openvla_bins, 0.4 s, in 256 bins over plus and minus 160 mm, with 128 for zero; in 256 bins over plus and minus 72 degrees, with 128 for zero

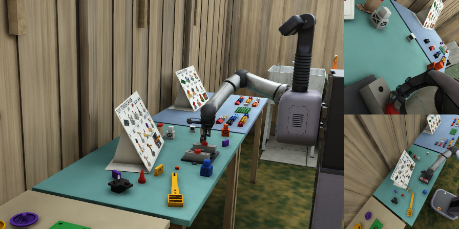R 152 132 1921, -4 97 25, 10 -25 96, 0, tips 25 42 98, 19 48 104, 6 53 105, -8 36 48. Base. Camera 651, 4 -97 -25

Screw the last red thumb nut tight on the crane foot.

128 128 128 128 128 128 149 124 104 130 129 141 129 128 141 130 128 127 132 128 128 128
